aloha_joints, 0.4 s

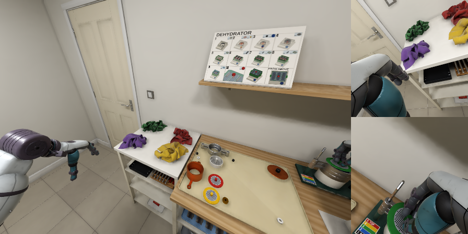R joints 115 72 -120 73 91 -38 14, 752 -700 202, 4 0 -100, 98 -17 4, 3, tips 21 48 153, 34 72 154, 9 71 154. L joints -9 46 43 131 53 -91 15, 418 551 212, 0 0 -100, -98 -18 0, 119, tips 21 14 152, 30 -130 154, 6 -130 154. Torso joints 554. Base. Camera 136 23 683, 86 22 -47, 25 -97 0
[-0.160, 0.803, 0.753, 2.293, 0.926, -1.592, 0.257, 1.00, 0.021, 0.014, 0.152, 0.030, -0.130, 0.154, 0.006, -0.130, 0.154, 2.008, 1.249, -2.091, 1.268, 1.581, -0.662, 0.240, 0.03, 0.021, 0.048, 0.153, 0.034, 0.072, 0.154, 0.009, 0.071, 0.154, 0.554, 0.000, 0.000, 0.000]

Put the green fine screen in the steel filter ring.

[-0.162, 0.801, 0.755, 2.293, 0.927, -1.592, 0.255, 1.00, 0.021, 0.014, 0.152, 0.030, -0.130, 0.154, 0.006, -0.130, 0.154, 1.884, 1.161, -2.024, 1.037, 1.762, -0.630, 0.035, 0.00, 0.022, 0.053, 0.151, 0.033, 0.069, 0.153, 0.009, 0.068, 0.153, 0.554, 0.000, 0.000, 0.000]
